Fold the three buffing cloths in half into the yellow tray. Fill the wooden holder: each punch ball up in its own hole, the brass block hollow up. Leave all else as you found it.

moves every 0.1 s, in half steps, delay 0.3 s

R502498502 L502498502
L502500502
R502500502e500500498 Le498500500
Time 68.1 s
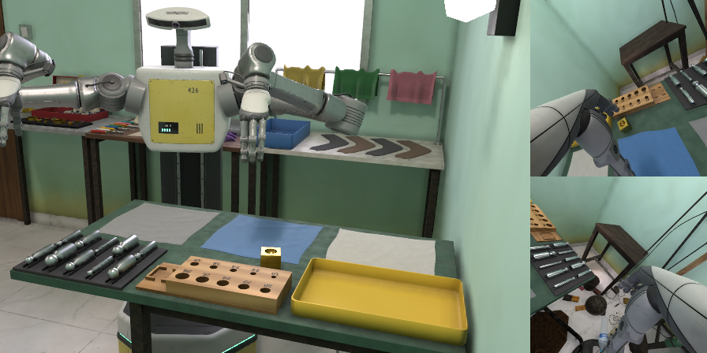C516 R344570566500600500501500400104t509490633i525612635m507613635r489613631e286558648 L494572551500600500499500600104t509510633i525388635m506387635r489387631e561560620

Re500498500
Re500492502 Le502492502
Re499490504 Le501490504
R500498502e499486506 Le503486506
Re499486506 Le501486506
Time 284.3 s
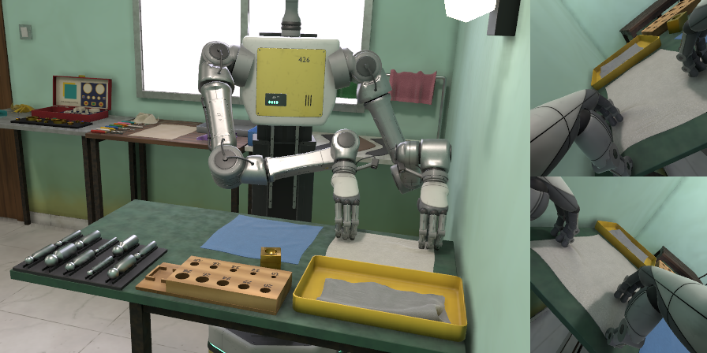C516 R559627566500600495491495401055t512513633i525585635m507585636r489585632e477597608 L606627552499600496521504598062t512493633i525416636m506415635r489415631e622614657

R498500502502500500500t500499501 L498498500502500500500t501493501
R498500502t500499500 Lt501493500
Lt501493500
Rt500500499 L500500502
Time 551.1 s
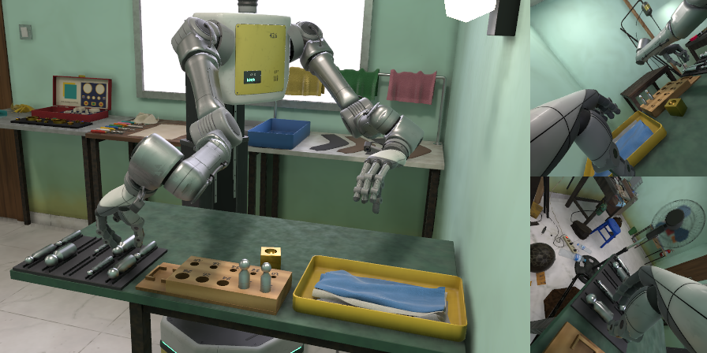C516 R430610499510594532404501529036t514525634i525577636m507577635r489543571e472562560 L563594527475587457544549575093t510504633i525394636m506394636r489393632e578566653

R499530504
R499524504
R499516504
hold
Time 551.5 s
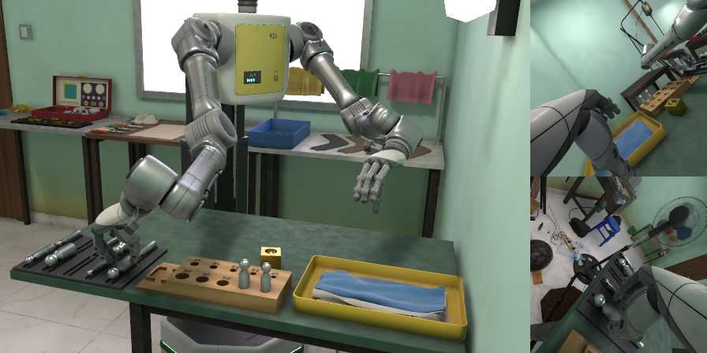C516 R428620499510594533404500529036t514525634i525577636m507577635r489543571e470563560 L563594527475587457544549575093t510504633i525394636m506394636r489393632e578567653

hold
hold
Rt500503500i500495500m500496500
Rt501504500i500494500m500495500
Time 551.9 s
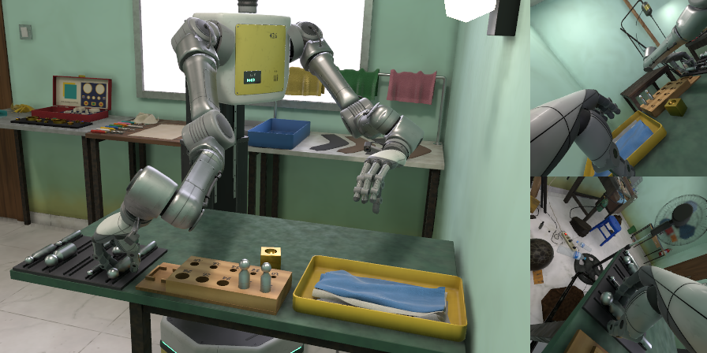C516 R428624499510594533404500529036t514525634i525577636m507577635r489543571e468564560 L563594527475587457544549575093t510504633i525394636m506394636r489393632e578567653

Rt501504500i500494500m500495500
Rt501504501i500494500m500495500
Ri500494500m500495500
Rt501504500i500499499m500500499
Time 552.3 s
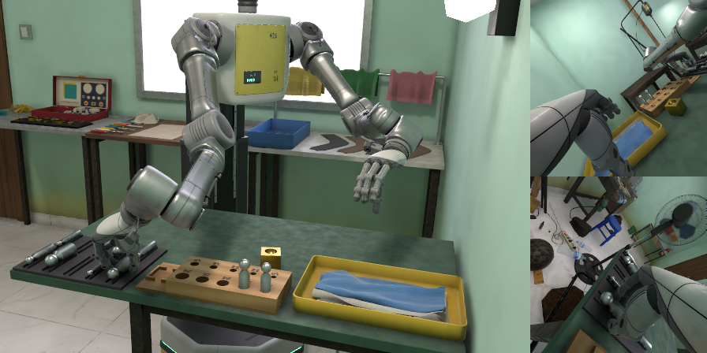C516 R428624499510594533404500529029t515528634i525572636m507573635r489543571e468564560 L563594527475587457544549575093t510504633i525394636m506394636r489393632e578567653

R502498502t501506499m500501499
Rt501506499i500500499
Rt501504500
Rt500504499i500496499m500497499
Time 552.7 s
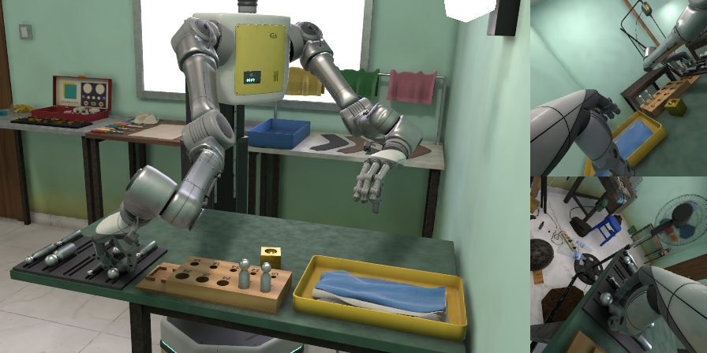C516 R428624499510594533404500529022t515532635i525570636m507571635r489543571e468564560 L562594527475587457544549575093t510504633i525394636m506394636r489393632e578567653

Rt501517494i499490497m499490497r500500497
Rt503529488i498483495m499484494
Rt503531486i497482494m499483493r500500497
Rt503531486i497482494r500500497
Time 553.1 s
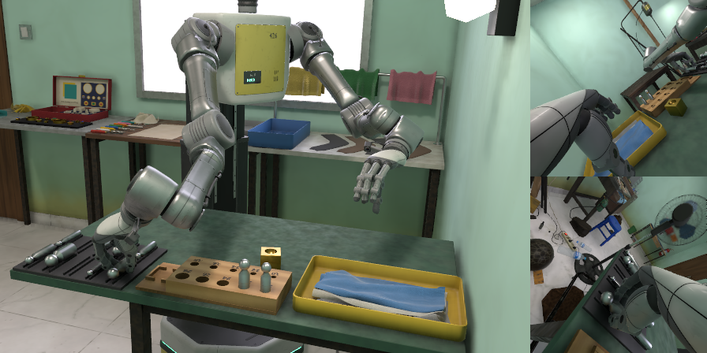C516 R428624499510594533404500529020t516535634i526571635m507572635r489543571e468564560 L563594527475587457544549575093t510504633i525394636m506394636r489393632e578567653

Rt503531486r500500497
Rt503531486r500500497
Rt503531486r500501497
R499490504t503531486r500501497
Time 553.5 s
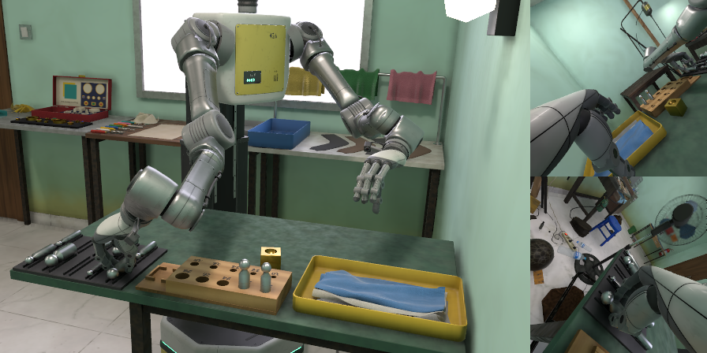C516 R428624499510594533404500529017t516537633i525569635m507571635r489543567e468564560 L563594527475587458544549575093t510504633i525394636m506394636r489393632e578567653

R501482504t503531486r500501497
R501470504t503531486r500501497
R501458504t503530486
R504448503498498500500t503530486r500501499
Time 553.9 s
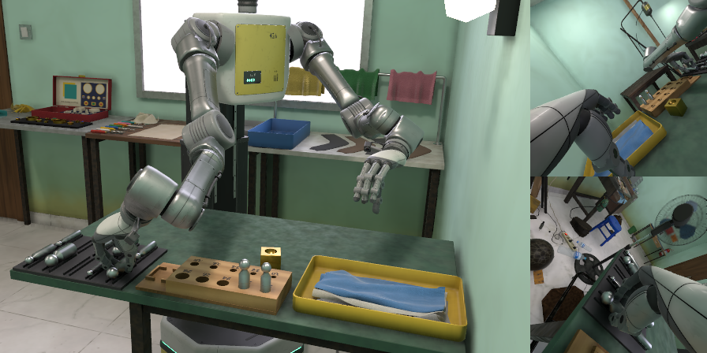C516 R428623499510594533404500529017t516537634i525570635m507571635r489544563e468564560 L563594527475587458544549575093t510504633i525394636m506394636r489393632e578567653

R510442499494496497500t503530486r500502499
R516446498490494497500t502530486
R521452497482490496500t502530486e540500514
R527460498479486493500t502530487e555500522
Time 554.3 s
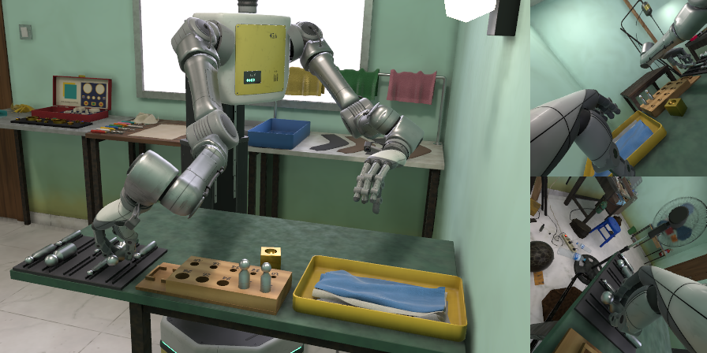C516 R429615499510594532404500529017t516537633i525570635m507571635r489545561e471564560 L563594527475587458544549575093t510504633i525394636m506394636r489393632e578567653

R529464498475484492500t502530487e557502524
R529472498473482492500t502530487e550508529
R527476498471482492500t502530487
R527478498471482490500t502530487
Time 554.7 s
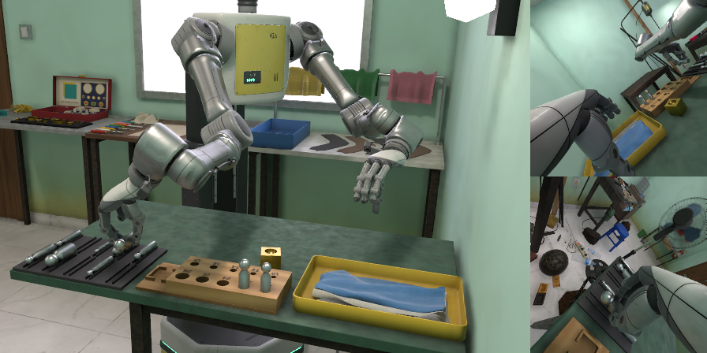C516 R433607497512597520402508520017t516537633i525570635m507571635r489547560e479565564 L563594527475587458544549575093t510504633i525394636m506394636r489393632e578566653

R527480498471484490500t502530487
R527484498471484492500t502530487
R525486497471482492500t502530487e519526537
R525490497471482492500t502530487
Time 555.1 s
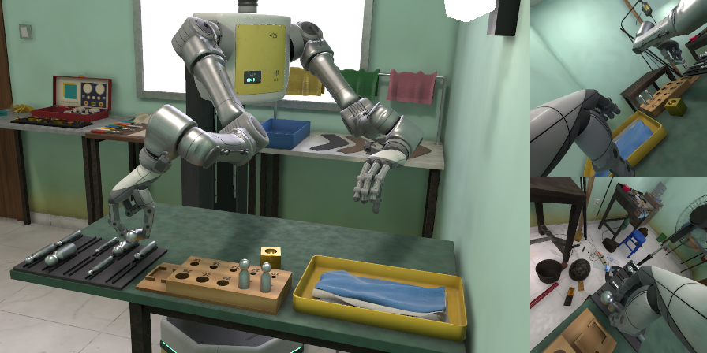C516 R439603496517598502402517505017t516537633i525570635m507571635r489547560e489567571 L563594527475587458544549575093t510504633i525394636m506394636r489393632e578566653

R527490498471482490500t502530487
R526494500471482490500t502530487
R526496500471484490500t502530487
R524498499471484490500t501530487
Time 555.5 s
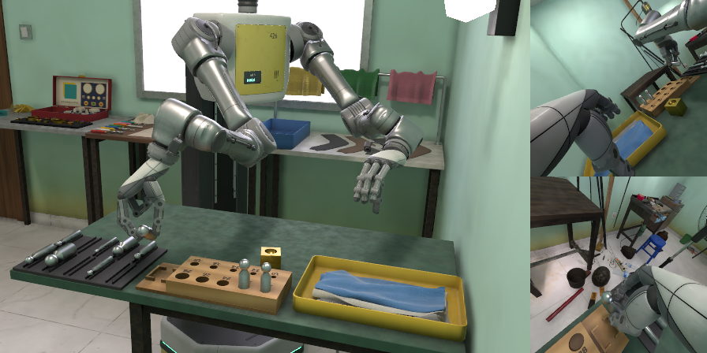C516 R445601494524596485403522488017t516537633i525570635m507571635r489547560e494572578 L563594527475587458544549575093t510504633i525394636m506394636r489393632e578567653

R523498497471482490500t501530487
R518498499471482492500t501530487e498530540
R518498499469484492500t501530487e484540544
R518498501469484490500t501530487e473548547
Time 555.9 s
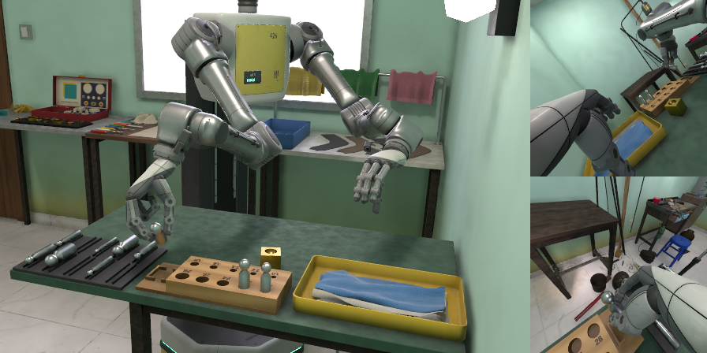C516 R451601492534589470407525472017t516537633i525570635m507571635r489547560e498576586 L563594527475587458544549575093t510504633i525394636m506394636r489393632e578567653

R518500501471482490500t501530487e465548546
R516500500471482490500t501530487e457548545
R518500499469482490500t501530487e453548548
R520502499469482490500t501530487e449548547
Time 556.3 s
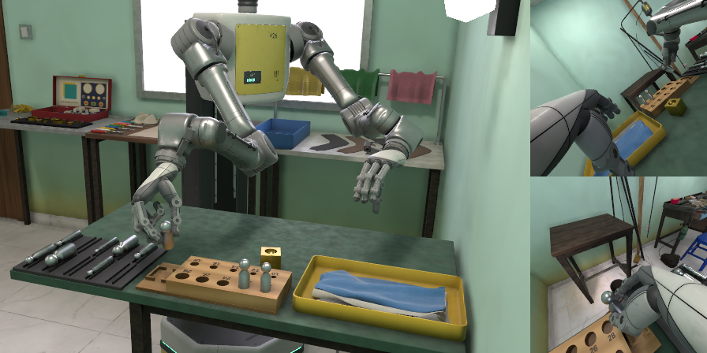C516 R455601490543579457413523456017t516537633i525570635m507571635r489547560e496583595 L563594527475587458544549575093t510504633i525394636m506394636r489393632e578566653

R523502497469482490500t501530487e445544545
R525500495471482490500t501530487e442540542
R527500494471482490500t501530487e438536540
R531502492471482488500t501530487e436532536
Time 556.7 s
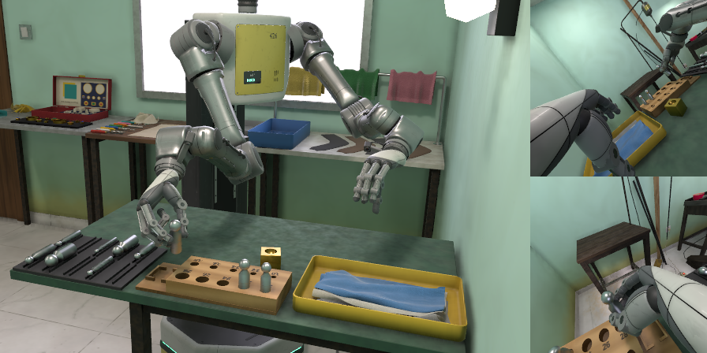C516 R460601489554566448422517440017t516537633i525569635m507571635r489547560e487593605 L563594527475587458544549575093t510504633i525394636m506394636r489393632e578566653

R534504491471484488500t500530487e439526532
R540504489473486490500t500530487e444520524
R546506488477486493500t500530487e460514515
R551510485481488493500t500530487e473508502
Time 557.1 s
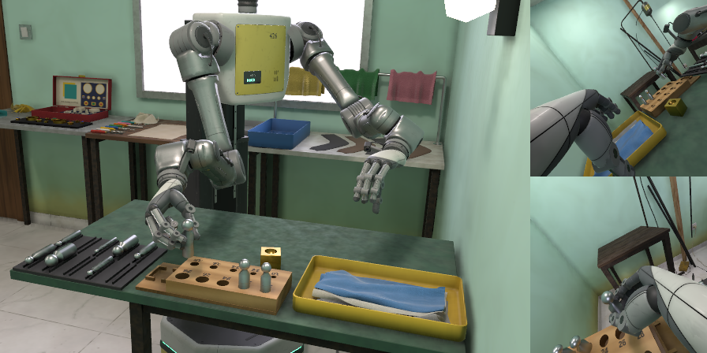C516 R466601487565551444431509428017t516537633i525569635m507571635r489547560e475600613 L563594527475587458544549575093t510504633i525394636m506394636r489393632e578566653

R549514483485492494500t500530487e478504497
R542518486490494497500t500530487m499484493e485500494
R534520491494496497500t500530487e497498494
R523520495496498499500t500530487
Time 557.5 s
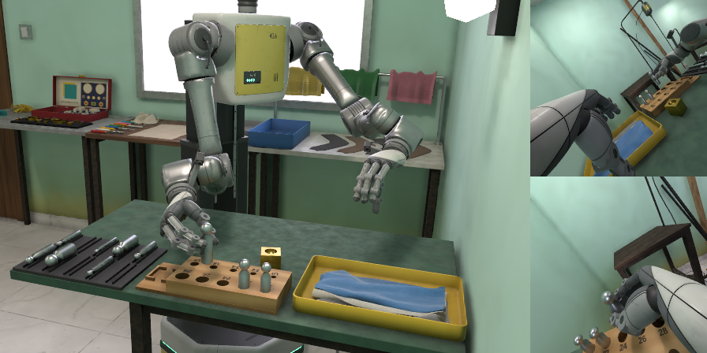C516 R477602483572539443438501422017t516537633i525569635m507570635r489547560e467604617 L563594527475587458544549575093t510504633i525394636m506394636r489393632e578566653

R512520500t500530487
R506514501t500530487
Rt500530487
Rt500530487i498482493
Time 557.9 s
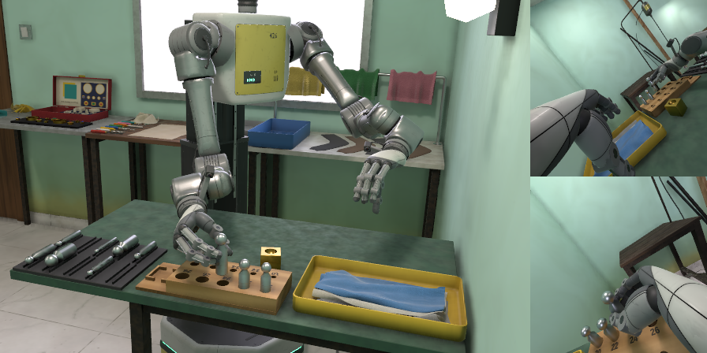C516 R483607481574536444440499420017t516537633i525569635m507570635r489547560e465604617 L563594527475587458544549575093t510504633i525394636m506394636r489393632e578566653

Rt499530487
Rt499530487
R499498504t499530487
R499500504498500502500t499530487
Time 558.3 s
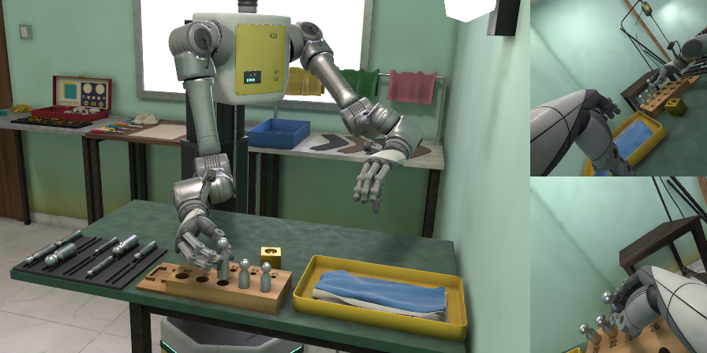C516 R483609481574536443440499420017t516537633i525569635m507570635r489547560e465604617 L563594527475587458544549575093t510504633i525394636m506394636r489393632e578566653

R499502504t499530487
R499502504498500502500t499530487i497483494
R499502504498500502500t499530487
R499504504t499530487
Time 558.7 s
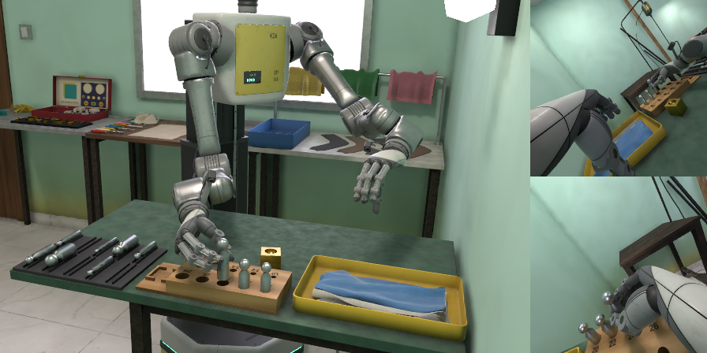C516 R483609481574536443440498420017t516537633i526569635m507570635r489547560e465604617 L563594527475587458544549575093t510504633i525394636m506394636r489393632e578566653

R499506504t499530487i498482494
R499506504t499530487
R502506502t499530487
R502506502t499530487
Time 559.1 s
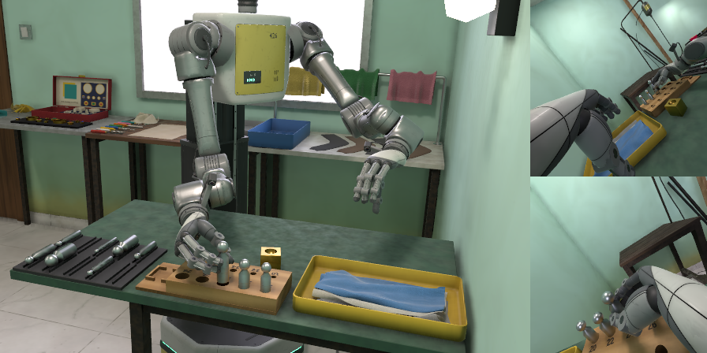C516 R483611481574536443440497420017t516537633i525569635m507570635r489547560e465604617 L563594527475587458544549575093t510504633i525394636m506394636r489393632e578566653

R499506504t499530487
R499506504t499530487
R499504504t499530487
Rt498530487
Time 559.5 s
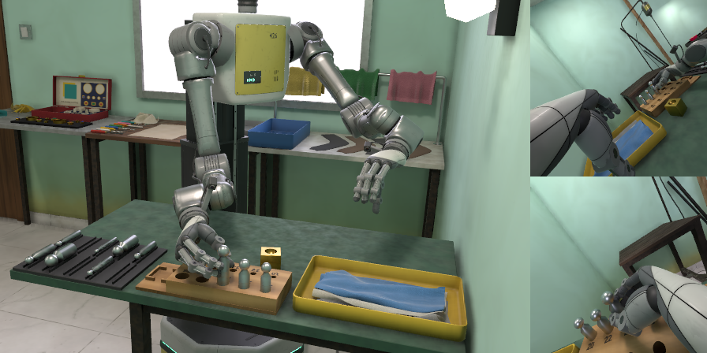C516 R483613481574536443440497420017t516537633i526569635m507570635r489547560e465604618 L563594527475587458544549575093t510504633i525394636m506394636r489393632e578566653

Rt498530487
Rt498530487
Rt498530487
R500496502t499516495i499491497m500492497
Rt500500501i500499500m500499500
Rt500499500i500501500m500501500
hold
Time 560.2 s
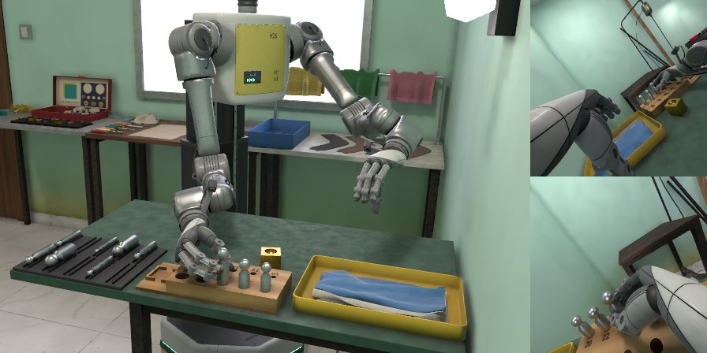C516 R483614481574536443440497420017t516537633i526569635m507570635r489547560e465604618 L563594527475587458544549575093t510504633i525394636m506394636r489393632e578566653

Rt500501499i500502500m500501500
Ri500502500m500501500
Rt499495500i500505500m500505500
Rt498490500i500507500m500509500r500498505
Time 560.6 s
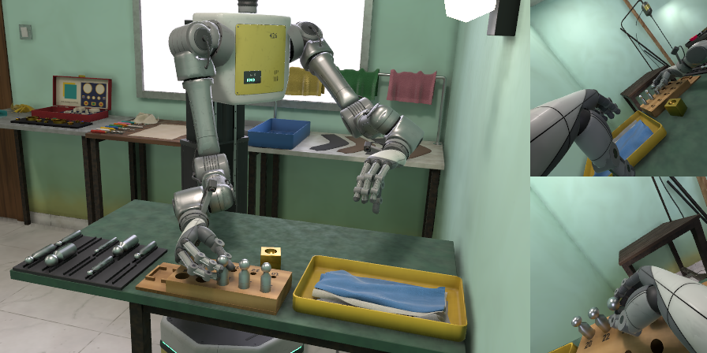C516 R483614481574536443440497420020t516535634i526570635m507572635r489547560e465604618 L563594527475587457544549575093t510504633i525394636m506394636r489393632e578566653

Rm500507500
Ri500502500m500502500r500499506
Rm500498500r500499506
Rm500497500r500499505
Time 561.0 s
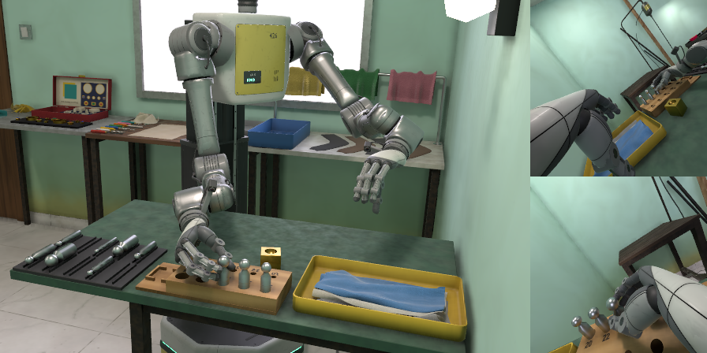C516 R483614481574536443440497420029t515530634i526575635m507577635r489546561e465604618 L563594527475587458544549575093t510504633i525394636m506394636r489393632e577566653

Rr500498504
Rr500499502
hold
hold
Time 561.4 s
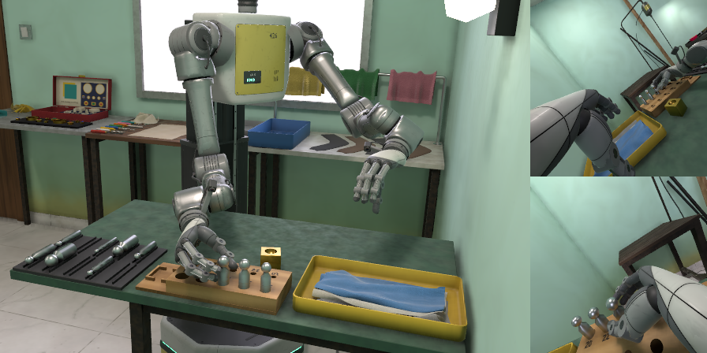C516 R483614481574536443440497420037t514525634i526577635m507578635r489544569e465604618 L563594527475587457544549575093t510504633i525394636m506394636r489393632e577566653

R491490509
R481484518502500500500
R470476526504502501500
R463472531506504503500
R454470538510506503500e473508520
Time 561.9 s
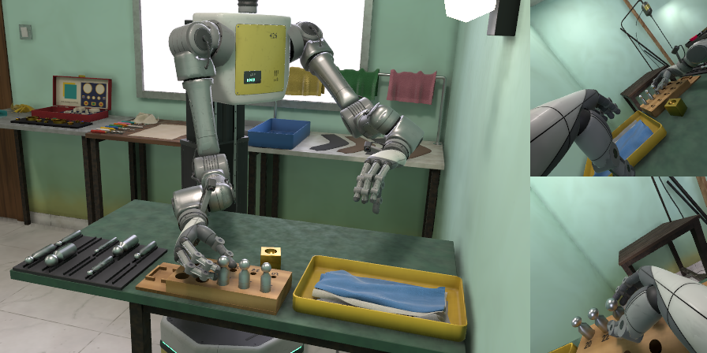C516 R482613482574536443440497420036t514525634i526577635m507577635r489543571e464604618 L563594527475587458544549575093t510504633i525394636m506394636r489393632e577566653

R449472543515508506500e467508520
R450474541523512507500e472506510
R455474536529514508500e480502497
R461478531531516510500e478500485
